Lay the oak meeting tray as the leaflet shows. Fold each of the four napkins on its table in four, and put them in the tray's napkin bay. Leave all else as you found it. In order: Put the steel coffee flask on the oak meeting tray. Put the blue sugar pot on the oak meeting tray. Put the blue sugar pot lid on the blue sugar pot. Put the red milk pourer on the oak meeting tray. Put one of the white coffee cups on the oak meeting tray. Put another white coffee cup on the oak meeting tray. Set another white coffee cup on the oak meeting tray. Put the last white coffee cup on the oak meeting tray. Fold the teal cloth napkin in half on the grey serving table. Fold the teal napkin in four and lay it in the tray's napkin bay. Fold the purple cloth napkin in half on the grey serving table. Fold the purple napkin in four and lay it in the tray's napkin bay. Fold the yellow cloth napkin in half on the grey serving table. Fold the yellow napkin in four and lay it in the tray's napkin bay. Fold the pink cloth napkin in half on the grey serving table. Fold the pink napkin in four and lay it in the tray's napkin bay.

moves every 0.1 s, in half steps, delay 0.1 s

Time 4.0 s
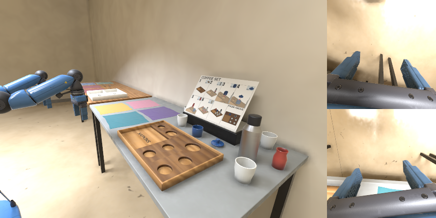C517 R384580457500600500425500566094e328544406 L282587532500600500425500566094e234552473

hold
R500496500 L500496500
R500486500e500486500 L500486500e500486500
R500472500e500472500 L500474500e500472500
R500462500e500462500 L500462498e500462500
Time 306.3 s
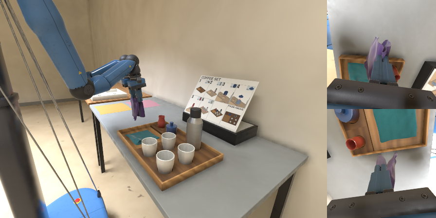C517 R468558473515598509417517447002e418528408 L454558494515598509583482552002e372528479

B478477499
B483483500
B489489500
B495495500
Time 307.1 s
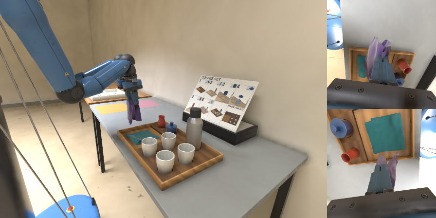C517 R465558460515598509417517447002e415528392 L451558481515598509583482552002e368528463

hold
hold
hold
hold
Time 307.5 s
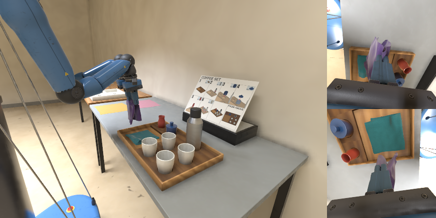C517 R465558459515598509417517447002e415528392 L451558480515598509583482552002e368528463

hold
hold
hold
hold
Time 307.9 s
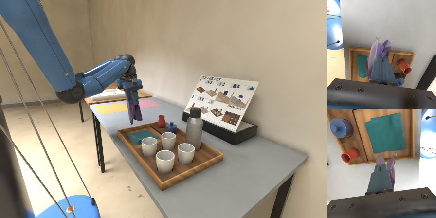C517 R465558459515598509417517447002e415528392 L451558481515598509583482552002e368528463

hold
hold
hold
hold
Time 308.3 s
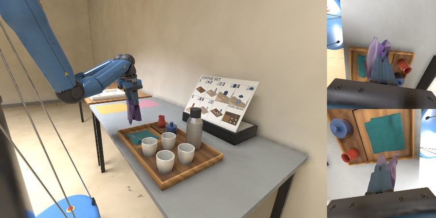C517 R465558459515598509417517447002e415528392 L451558481515598509583482552002e368528463

hold
hold
hold
hold
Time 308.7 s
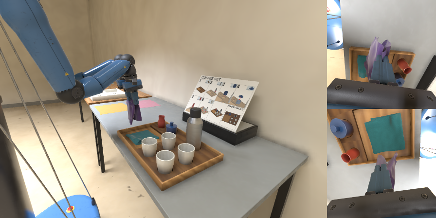C517 R465558459515598509417517447002e415528392 L451558481515598509583482552002e368528463

hold
hold
hold
hold
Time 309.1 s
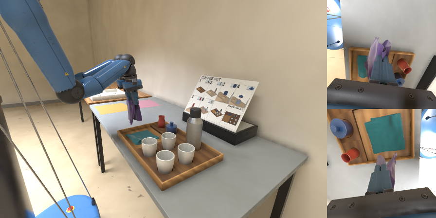C517 R465558459515598509417517447002e415528392 L451558481515598509583482552002e368528463

hold
hold
hold
R507500494 L507500496
R516500490 L519502492
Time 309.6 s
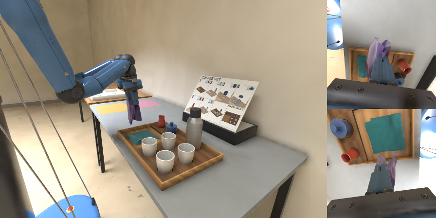C517 R465558459515598509417517447002e415528391 L451558481515598509583482552002e369528463

R527502484 L530502485
R537504480502500498500 L537504480502500498500
R546504476 L546504476
R553504472502498498500 L551504471502498498500
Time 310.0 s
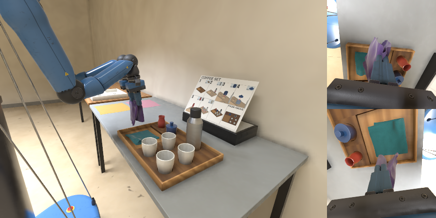C517 R472559455515598510417518447002e417528390 L458559477516598510583481552002e375526462

R557504471 L555502470
R557504469502500498500 L555504470
R555506472501500496500 L555504472502500498500
R552508477 L552506477
